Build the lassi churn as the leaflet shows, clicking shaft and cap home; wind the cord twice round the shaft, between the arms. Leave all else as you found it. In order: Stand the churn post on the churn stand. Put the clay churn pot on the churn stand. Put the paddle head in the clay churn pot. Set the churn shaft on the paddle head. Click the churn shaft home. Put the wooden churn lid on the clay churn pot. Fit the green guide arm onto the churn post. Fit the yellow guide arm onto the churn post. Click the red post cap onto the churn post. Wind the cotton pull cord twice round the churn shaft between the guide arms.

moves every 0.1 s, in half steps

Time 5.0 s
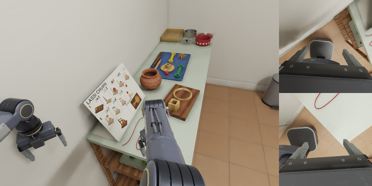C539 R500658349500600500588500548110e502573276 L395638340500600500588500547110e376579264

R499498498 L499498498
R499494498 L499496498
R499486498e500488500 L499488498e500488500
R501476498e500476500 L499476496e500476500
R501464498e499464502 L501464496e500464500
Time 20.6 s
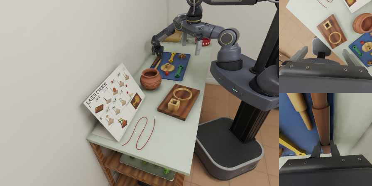C539 R532689631520587546408500540027e567592560 L552591441500600500470500595110e624531408

R501448465492494498500
R501452436485490496500
R502458411479486494500
R502464395475484493500
R502468387473484493500
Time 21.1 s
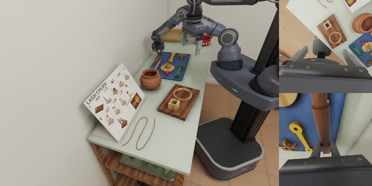C539 R532678614520591535405509530027e569575555 L552591441500600500470500595110e623531408

R501470384471482492500
R502472388474482491500
R503474385472482490500
R501476384471482492500
R503478385471482492500
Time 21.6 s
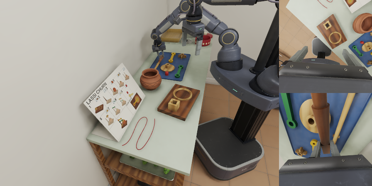C539 R532671584523596515403522510027e573563550 L552591441500600500470500595110e623531408

R503480385473482493500
R503482385473482493500
R503482385472482490500
R502482387472482490500
R503482385473482493500
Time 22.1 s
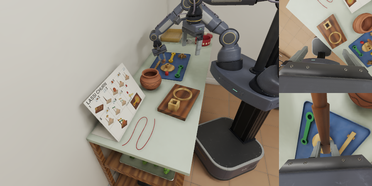C539 R532667553530595496405529487027e574559547 L552591441500600500470500595110e623531408

R504482387473484493500
R504480387471484492500
R503480385471482492500
R505480385473482493500
R505480385474482491500
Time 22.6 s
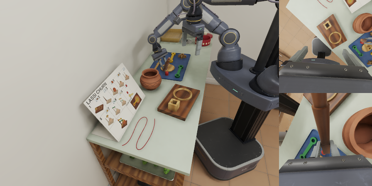C539 R533662523538590478411529465027e571559543 L552591441500600500470500595110e623531408

R505480385471482492500
R503480385471482492500
R503482389471482492500
R504484387473482493500
R505484385473482493500
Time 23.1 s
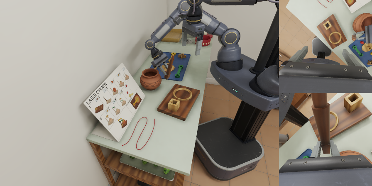C539 R533658493550579464421524443027e564566537 L552591441500600500470500595110e623531408

R506484388473482493500
R503486389471482492500
R503488389471482492500
R506490388473482493500
R506492388473482493500
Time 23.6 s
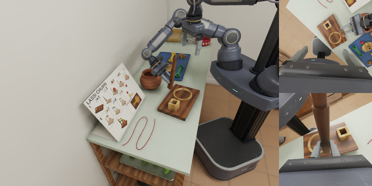C539 R534655463563564456434513426027e554578526 L552591441500600500470500595110e623531408

R504494393473482493500
R505494400475484491500
R505496421481488493500
R504496441485492496500
R502498469
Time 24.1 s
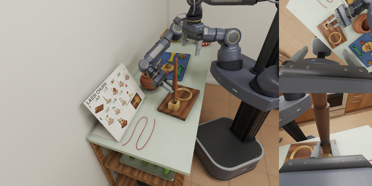C539 R535654441572551454445502417027e548591512 L552591441500600500470500595110e624531408

R503498490
R502498501500500500500
hold
hold
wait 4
R504498501
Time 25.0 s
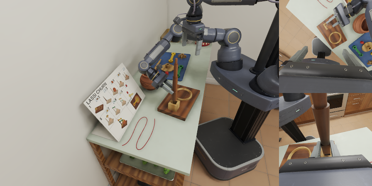C539 R535654439573550453446500416027e548592511 L552591441500600500470500595110e624531408

hold
hold
hold
R502508499
R504516499498500501500
R504520499
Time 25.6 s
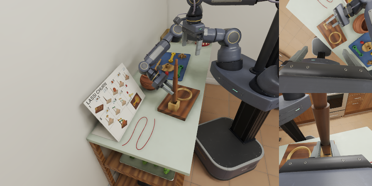C539 R535656439573550453446500416027e548593511 L552591441500600500470500595110e624531408

R502518501
R502520501500496500500
R502520499
R502520499500502500500
R502520501502508501500
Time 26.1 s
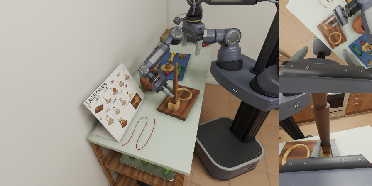C539 R535661439573549453447499415027e548597510 L552591441500600500470500595110e624531408

R502528501
R502534501501498502500
R502540501
R502542501
R502540501
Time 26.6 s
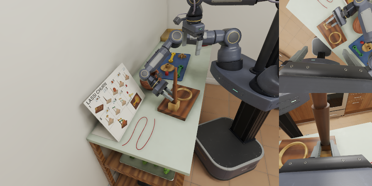C539 R535669439573549453446499416027e547603509 L552591441500600500470500595110e623531408

R502536501
R502528501
hold
R502514501
R502506501503500503500
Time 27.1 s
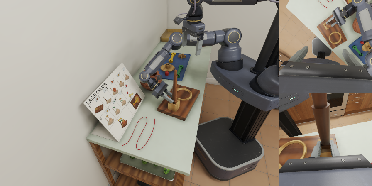C539 R535671439573549452446499416027e547605508 L552591441500600500470500595110e623531408

R502504501
hold
hold
R501502502501500502528
hold
R502500501
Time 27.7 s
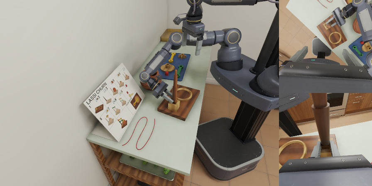C539 R535671439573549453446499416027e547605508 L552591441500600500470500595110e623531408

hold
R502498501
R499494502
R487490511
R468484525
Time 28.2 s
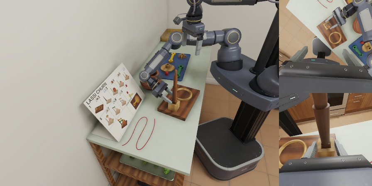C539 R534671440573550453446499416055e547604508 L552591441500600500470500595110e624531408

R453476541503504503500
R449470557507508506500
R454470579513514512500
R464476592520518518500
R466476603523522521500
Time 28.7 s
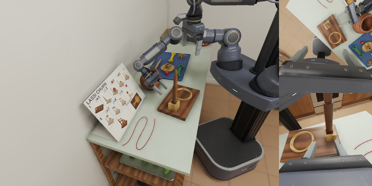C539 R522665454566558451440502420055e548596517 L552591441500600500470500595110e624531408

R469478599521522520500
R466478603523524521500
R466476601523524521500
R468476601523522521500
R468476601521522520500
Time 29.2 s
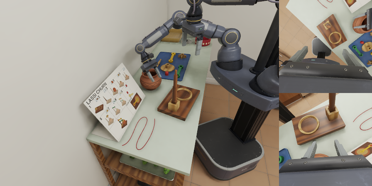C539 R512659484540580455422503437055e556578533 L552591441500600500470500595110e624531408

R468476601521522520500
R470478595522522518500
R477482575517516515500
R483486553511512511500
R493492525507506506500
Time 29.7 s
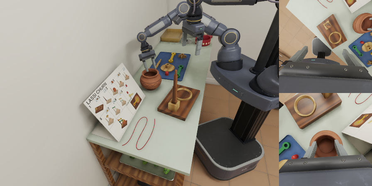C539 R505654506520591463413500451055e563568539 L552591441500600500470500595110e623531408

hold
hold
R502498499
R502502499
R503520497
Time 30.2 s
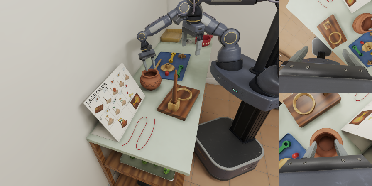C539 R504654507519591464412500452055e564568540 L552591441500600500470500595110e623531408

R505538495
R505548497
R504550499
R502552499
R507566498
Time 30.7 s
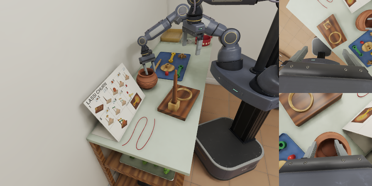C539 R504662507519591464412500452055e561572540 L553591441500600500470500595110e623531408

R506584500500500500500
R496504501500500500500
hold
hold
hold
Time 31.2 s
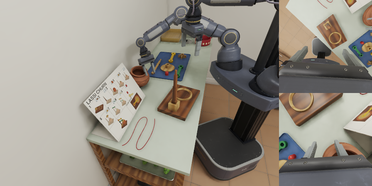C539 R503664507522591465412503452055e560574538 L551591441501600500470500595110e623532408

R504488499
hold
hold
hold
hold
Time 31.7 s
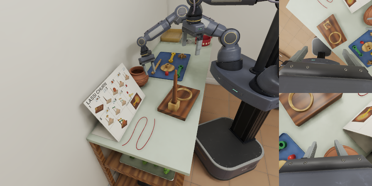C539 R504663507520591464412501452055e561573539 L552591441500600500470500595110e623531408

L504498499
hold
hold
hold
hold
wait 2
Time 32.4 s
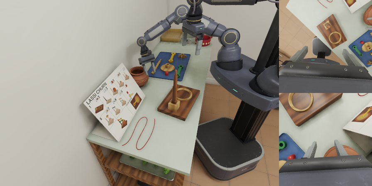C539 R504662507520591464412501452055e561573539 L552591441500600500470500595110e624531408

R498492499502508501500
R493484502504516501500
R488474507508524502500
R480472511510530503500
R473474513510534503500
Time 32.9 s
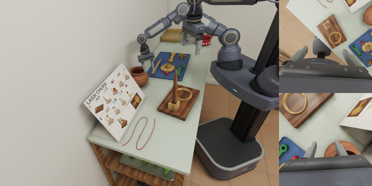C539 R501658508514593466406502467055e562569538 L552591441500600500470500595110e624531408

R469478516510538503500
R462482519510538503500
R456486523510536503500
R456490525510536501500
R454492525510536503500
